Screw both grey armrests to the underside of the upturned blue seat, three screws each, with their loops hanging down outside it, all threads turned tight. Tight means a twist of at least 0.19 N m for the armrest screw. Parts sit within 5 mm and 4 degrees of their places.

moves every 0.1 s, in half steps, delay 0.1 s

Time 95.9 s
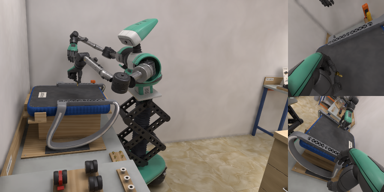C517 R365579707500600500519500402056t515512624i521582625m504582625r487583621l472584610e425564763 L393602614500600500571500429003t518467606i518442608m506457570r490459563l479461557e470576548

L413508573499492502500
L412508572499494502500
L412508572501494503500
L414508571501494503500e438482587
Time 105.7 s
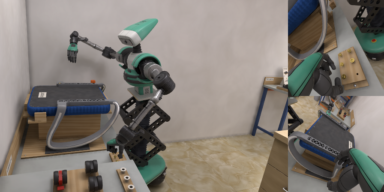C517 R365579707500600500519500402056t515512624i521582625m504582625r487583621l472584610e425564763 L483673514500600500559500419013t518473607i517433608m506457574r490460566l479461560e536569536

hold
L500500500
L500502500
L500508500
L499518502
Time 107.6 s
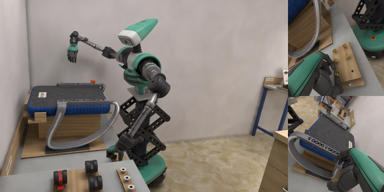C517 R365579707500600500519500402056t515512624i521582625m504582625r487583621l472584610e425564763 L483683514500600500559500419011t518472607i517435608m506457574r490460566l479461560e530574535

Lt500497500i501505500
Li500505500
Lt500498500i500505500
Lt500502499i500501499
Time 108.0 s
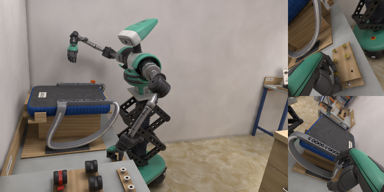C517 R365579707500600500519500402056t515512624i521582625m504582625r487583621l472584610e425564763 L483683514500600500559500419004t518468607i518441608m506457574r490460566l479461560e530574535

Lt500501499i500501499m500500499r500500499l500500499
L500498500t500500499m500500498r500499498l500500498
L500494500t500498500i500502500m500500497
L500488500r500499498l501500498
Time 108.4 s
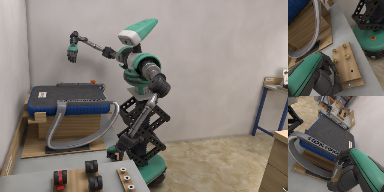C517 R365579707500600500519500402056t515512624i521582625m504582625r487583621l472584610e425564763 L483683514500600500559500419005t517469606i518441608m506457573r490460565l478461559e530574535

L500488500r500500498
L500490500i500502499m500500499
Lt500498499
hold
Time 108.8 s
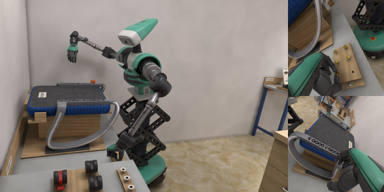C517 R365579707500600500519500402056t515512624i521582625m504582625r487583621l472584610e425564763 L483681514500600500559500419003t517468607i518442608m506457571r490459563l479461557e531572535

hold
L500494500
L501484503
L499462506
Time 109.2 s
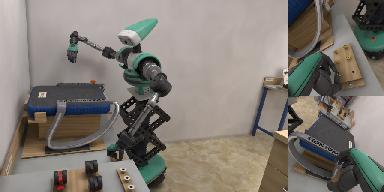C517 R365579707500600500519500402056t515512624i521582625m504582625r487583621l472584610e425564763 L483681514500600500559500419003t518467607i518442608m506457570r490459563l479461557e531572535

L498440512500502500500
L495414518500504500500
L494396524500504500500e566468521
L493388526500504500500e565472527
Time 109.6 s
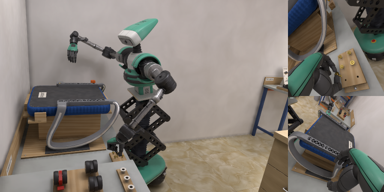C517 R365579707500600500519500402056t515512624i521582625m504582625r487583621l472584610e425565763 L482666517500600499558500418003t518467607i518442608m506457570r490459563l479461557e543565538

L493388526501504498500e556480527
L489390528501504498500
L483396534
L475404545
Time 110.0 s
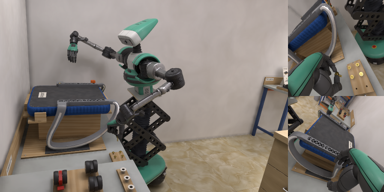C517 R365579707500600500519500402056t515512624i521582625m504582625r487583621l472584610e425564763 L480644523500600499556500417003t518467607i518442608m506457570r490459563l479461557e553561544

L464408553
L459414557500498500500
L455416560500496500500
L454416561
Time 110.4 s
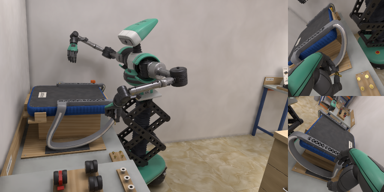C517 R365579707500600500519500402056t515512624i521582625m504582625r487583621l472584610e425565763 L472625533500600499556499417003t518467607i518442608m506457570r490459563l479461557e556559546

L452418561503496499500
L451426564
L449438567500496500500
L444456576500496500500
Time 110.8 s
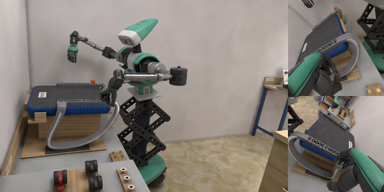C517 R365579707500600500519500402056t515512624i521582625m504582625r487583621l472584610e425564763 L462609546500600500558500419003t518467607i518442608m506457570r490459563l479461557e553559543

L440474583500496500500
L437486588502496501500
L434492589501496503500
L433494591499496502500
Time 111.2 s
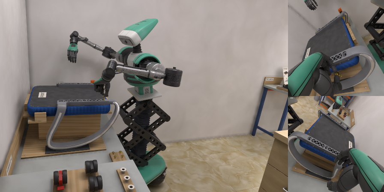C517 R365579707500600500519500402056t515512624i521582625m504582625r487583621l472584610e425564763 L450604561500600500560500420003t518467607i518442608m506457570r490459563l479461557e545560539

L434494594500496500500
L435494592500496500500
L437494593501494503500
L440496595501492503500e405510490
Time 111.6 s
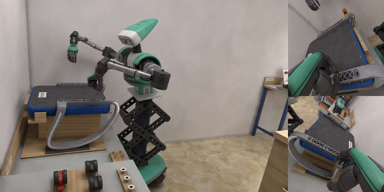C517 R365579707500600500519500402056t515512624i521582625m504582625r487583621l472584610e425564763 L435603582500600500563499422003t518467607i518442608m506457570r490459563l479461557e522565533

L444496597501492503500
L445498598499492502500
L446498601500490500500
L448500601500490500500
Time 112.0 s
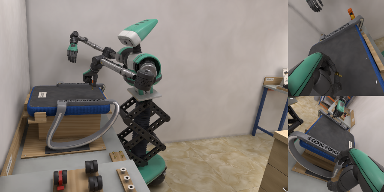C517 R365579707500600500519500402056t515512624i521582625m504582625r487583621l472584610e425565763 L423602603500600500567500425003t518467607i518442608m506457570r490459563l479461557e500567534

L446502601501490503500
L444504597501490503500e396494543
L442504596499490502500
L438506594499492502500
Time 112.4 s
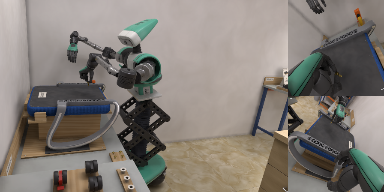C517 R365579707500600500519500402056t515512624i521582625m504582625r487583621l472584610e425565763 L411602623500600500571500430003t518467607i518442608m506457570r490459563l479461557e477566542

L436508595501492503500
L434508594501492503500
L435508592500492500500e420492581
L438510591500492500500e430492585
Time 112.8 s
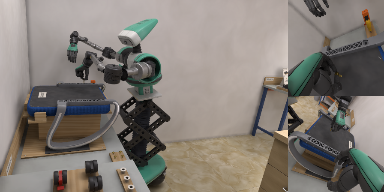C517 R365579707500600500519500402056t515512624i521582625m504582625r487583621l472584610e425565763 L398604643500600500575500434003t518467607i518442608m506457570r490459563l479461557e459566558

L440512588499494502500e441496586
L448514576501494503500e453500577
L459518562
L473522544
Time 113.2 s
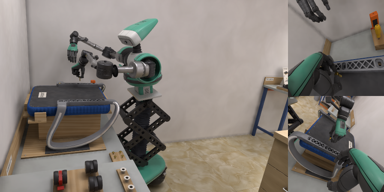C517 R365579707500600500519500402056t515512624i521582625m504582625r487583621l472584610e425565763 L387606660500600500578500437003t518467607i518442608m506457570r490459563l479461557e448566574

L482518531
L491514516
L496508507
L499504502
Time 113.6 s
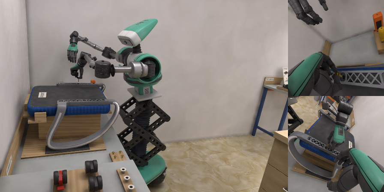C517 R365579707500600500519500402056t515512624i521582625m504582625r487583621l472584610e425565763 L384610666500600500578500437003t518467607i518442608m506457570r490459563l479461557e446567578

hold
hold
hold
L501502498499500502500
L501506498
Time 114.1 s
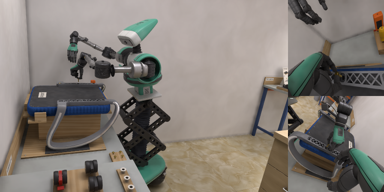C517 R365579707500600500519500402056t515512624i521582625m504582625r487583621l472584610e425565763 L383610666500600500578501437003t518467607i518442608m506457570r490459563l479461557e446567578

L499512497496500503500
L499514497496500503500
L500512500498500503500
L500510500
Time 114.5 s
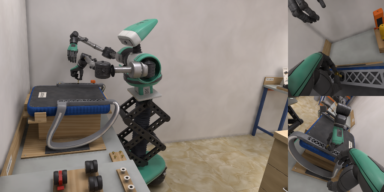C517 R365579707500600500519500402056t515512624i521582625m504582625r487583621l472584610e425565763 L383612666498600498578501437003t518467607i518442608m506457570r490459563l479461557e446568578

L501506498499500502500
hold
hold
hold
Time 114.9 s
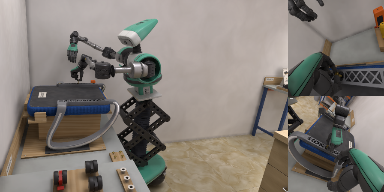C517 R365579707500600500519500402056t515512624i521582625m504582625r487583621l472584610e425565763 L383614666497600498578501437003t518467607i518442608m506457570r490459563l479461557e446568578

hold
L499500502
L501504503
L501508503
L502510501
L500512500
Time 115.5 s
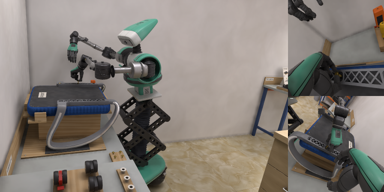C517 R365579707500600500519500402056t515512624i521582625m504582625r487583621l472584610e425565763 L383615666497600498578501437003t518467607i518442608m506457570r490459563l479461557e446569578

L501514498
L501512498
L503510499
Lt499500499
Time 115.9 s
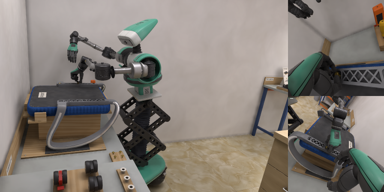C517 R365579707500600500519500402056t515512624i521582625m504582625r487583621l472584610e425565763 L383618666497600498578501437003t518467607i518442608m506457570r490459563l479461557e446570578

L500502500t499500500i500501500
Lt500501500i500499500
Li500498500
Lt501502501i500497500
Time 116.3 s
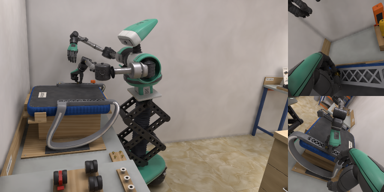C517 R365579707500600500519500402056t515512624i521582625m504582625r487583621l472584610e425565763 L383618666497600498578501437003t517468606i518442608m506457570r490459563l479461557e446570578

Lt500505500i499494500m500500501r500500501l500500501
Lt500505501i499493500m500500502r500500502l500500502
Lt500503500m500500503
Lr500500502l500500502
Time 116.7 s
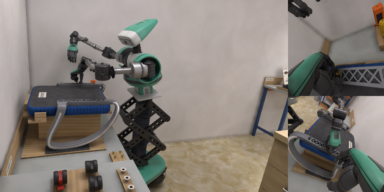C517 R365579707500600500519500402056t515512624i521582625m504582625r487583621l472584610e425565763 L383618666497600498578501437012t517473607i517434608m506457572r490459564l479461558e446570578

Lt500500499m500500502
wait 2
L506498501
L513498501
L518498501
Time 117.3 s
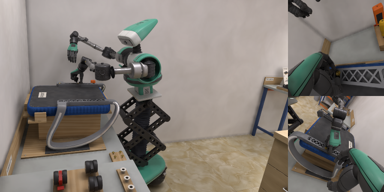C517 R365579707500600500519500402056t515512624i521582625m504582625r487583621l472584610e425565763 L384618666497600498578501437013t518473606i517433608m506457574r490460566l479461559e446570578

L517498498
L513498498
hold
hold
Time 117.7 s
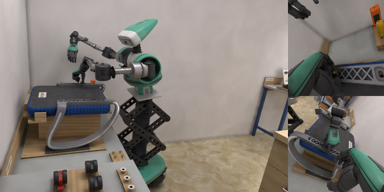C517 R365579707500600500519500402056t515512624i521582625m504582625r487583621l472584610e425565763 L387618666497600498578501437013t518473606i517433608m506457574r490460566l479461559e447570576

L501500498
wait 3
L499500497
L501500494
L502500492
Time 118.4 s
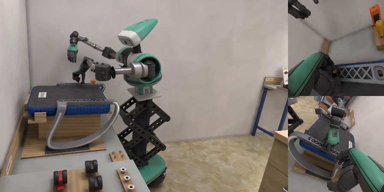C517 R365579707500600500519500402056t515512624i521582625m504582625r487583621l472584610e425565763 L387618665497600498578501437013t518473606i517433608m506457574r490460566l479461559e447571576

L504498493
L503498495
L503498495e503492495
L501498494
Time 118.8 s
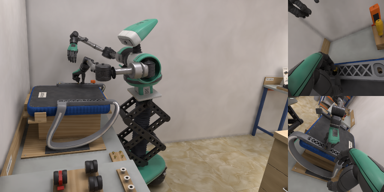C517 R365579707500600500519500402056t515512624i521582625m504582625r487583621l472584610e425565763 L387618664497600498578501437013t518473606i517433608m506457574r490460566l479461559e448570574

L501498494
L503500495
L502500497
hold
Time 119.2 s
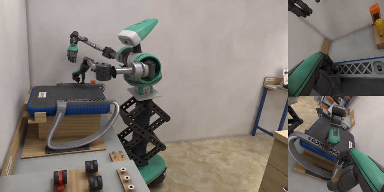C517 R365579707500600500519500402056t515512624i521582625m504582625r487583621l472584610e425565763 L388618663497600498578501437013t518473606i517433608m506457574r490460566l479461559e448570574

hold
L500498504
L498498508
L498498512
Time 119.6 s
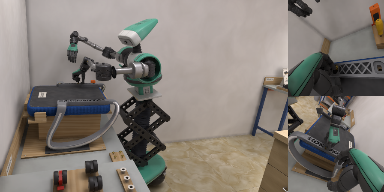C517 R365579707500600500519500402056t515512624i521582625m504582625r487583621l472584610e425565763 L388618663497600498578501437013t518473606i517433608m506457574r490460566l479461559e448570574

L496500516
L495502513
L497504510
L499504502
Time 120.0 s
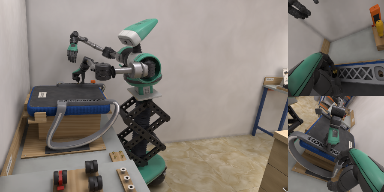C517 R365579707500600500519500402056t515512624i521582625m504582625r487583621l472584610e425565763 L387618666497600498578501437013t518473606i517433608m506457574r490460566l479461559e447570577

L502502497
L503500495
L504500493
L502498492
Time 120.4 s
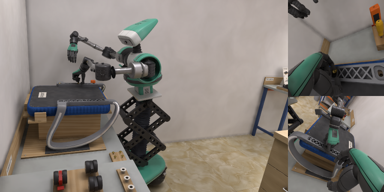C517 R365579707500600500519500402056t515512624i521582625m504582625r487583621l472584610e425565763 L387619665497600498578501437013t518473606i517433608m506457574r490460566l479461559e447570576

L502498492
L503498495
L503500495i500500499
L501500494
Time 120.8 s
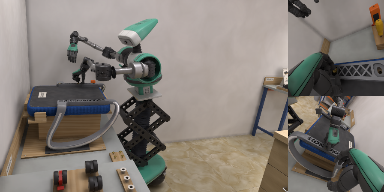C517 R365579707500600500519500402056t515512624i521582625m504582625r487583621l472584610e425565763 L388618664497600498578501437013t518473606i517433608m506457574r490460566l479461559e448570575

L502500492
hold
L502500497i500500501
hold
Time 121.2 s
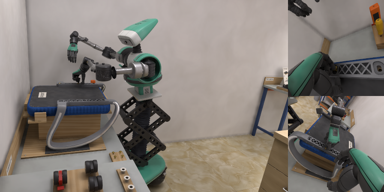C517 R365579707500600500519500402056t515512624i521582625m504582625r487583621l472584610e425565763 L388618663497600498578501437012t518473606i517434607m506457574r490460566l479461559e448570574

hold
hold
L501500498
L502500497
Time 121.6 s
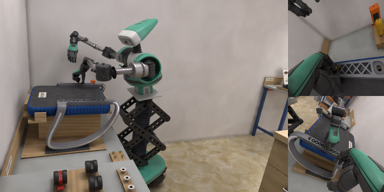C517 R365579707500600500519500402056t515512624i521582625m504582625r487583621l472584610e425565763 L388618663497600498578501437012t518473606i518434607m506457574r490460566l479461559e448570574

L501500494i499499501
L501500494
L503498495
L503498495
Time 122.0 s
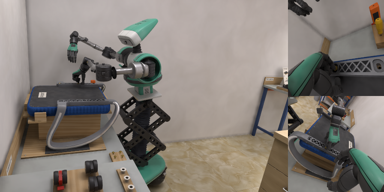C517 R365579707500600500519500402056t515512624i521582625m504582625r487583621l472584610e425565763 L388618662497600498578501437013t518473606i517433608m506457574r490460566l479461559e449570573

hold
L500500496i500500499
hold
hold
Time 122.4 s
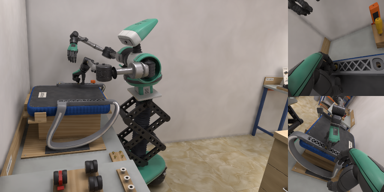C517 R365579707500600500519500402056t515512624i521582625m504582625r487583621l472584610e425565763 L388618661497600498578501437013t518473606i517433607m506457574r490460566l479461559e449570572

hold
L498496499
L492492498
L472488496
L451488493
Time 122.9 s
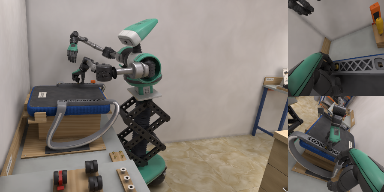C517 R365579707500600500519500402056t515512624i521582625m504582625r487583621l472584610e425565763 L387617661497600498578501437013t518473606i517433607m506457574r490460566l479461559e449570572

L429490488e487494527
L416494487e484494537
L409496483e482498545
L410496484e482502549
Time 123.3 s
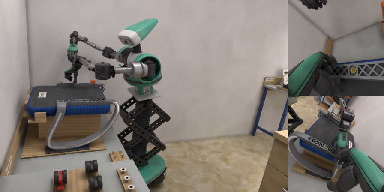C517 R365579707500600500519500402056t515512624i521582625m504582625r487583621l472584610e425565763 L370616658497600498578501437013t518473606i517433607m506457574r490460566l479461559e446569580

L424500485502500501500e482504549
L438504488
L457508490
L476508494
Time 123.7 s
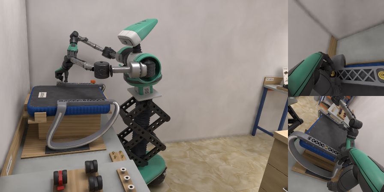C517 R365579707500600500519500402056t515512624i521582625m504582625r487583621l472584610e425565763 L357616655497600498578501437013t518473606i517433607m506457574r490460566l479461559e443570587

L490504497500500500500
hold
hold
hold
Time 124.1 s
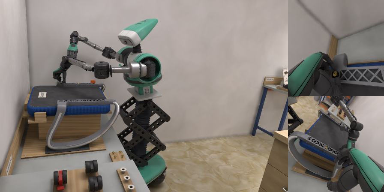C517 R365579707500600500519500402056t515512624i521582625m504582625r487583621l472584610e425565763 L355617654497600498578501437013t518473606i517433607m506457574r490460566l479461559e443570590

L498500495
L496502491
L495504488
L495504488
L500504488
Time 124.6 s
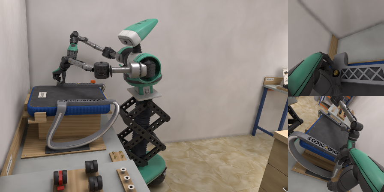C517 R365579707500600500519500402056t515512624i521582625m504582625r487583621l472584610e425565763 L354618653497600498578501437013t518473606i517433607m506457574r490460566l479461559e443571590

L505502491
L507500495
L508500498
L506500497
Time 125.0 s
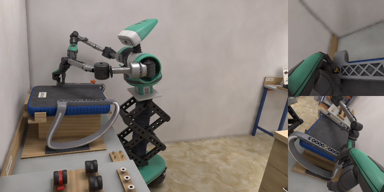C517 R365579707500600500519500402056t515512624i521582625m504582625r487583621l472584610e425565763 L355618651497600498578501437013t518473606i517433607m506457574r490460566l479461559e443571588

L506500497
L506498497
L506498497
L506498497
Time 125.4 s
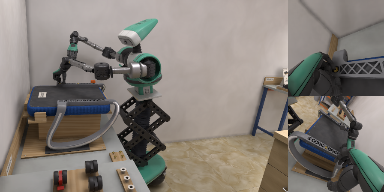C517 R365579707500600500519500402056t515512624i521582625m504582625r487583621l472584610e425565763 L356618650497600498578501437013t518473606i517433607m506457574r490460566l479461559e444571586

L506500497
hold
hold
hold
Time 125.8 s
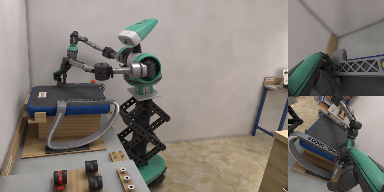C517 R365579707500600500519500402056t515512624i521582625m504582625r487583621l472584610e425565763 L357619650497600498578501437013t518473606i517433607m506457574r490460566l479461559e444572585

L502488501
L503476499
L506460494
L514454487
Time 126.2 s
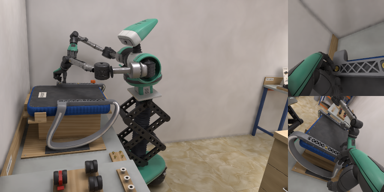C517 R365579707500600500519500402056t515512624i521582625m504582625r487583621l472584610e425565763 L357615650497600498578501437013t518473606i517433607m506457574r490460566l479461559e444571584

L531454469500502500500e515478453
L551464450500506500500e527482428
L568476432501508498500
L580484423502508497500
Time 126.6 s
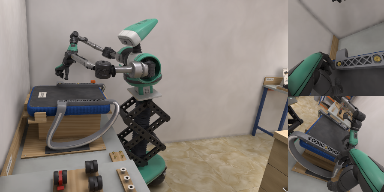C517 R365579707500600500519500402056t515512624i521582625m504582625r487583621l472584610e425565763 L367607641497600498576502435013t518473606i517433607m506457574r490460566l479461559e450567571

L584488419502508497500
L585490417500510496500
L584490419500510496500e575500418
L585492417500508496500e581498424
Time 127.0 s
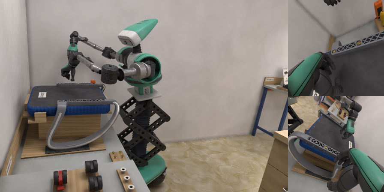C517 R365579707500600500519500402056t515512624i521582625m504582625r487583621l472584610e425565763 L384604624498600500572501430013t518473606i517433607m506457574r490460566l479461559e464568552

L585490417499508497500e586500431
L585494417500508496500e591504439
L583496418502508497500e596502446
L584500416501508498500e605502451
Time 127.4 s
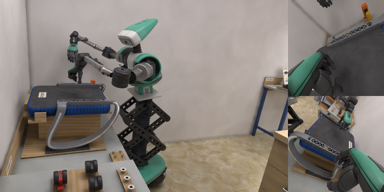C517 R365579707500600500519500402056t515512624i521582625m504582625r487583621l472584610e425565763 L401603608499600500568501427013t518473606i517433607m506457574r490460566l479461559e483568539

L584500416499508497500e608500459
L584502416499508497500e609496469
L584502416499506497500
L582502415501506498500
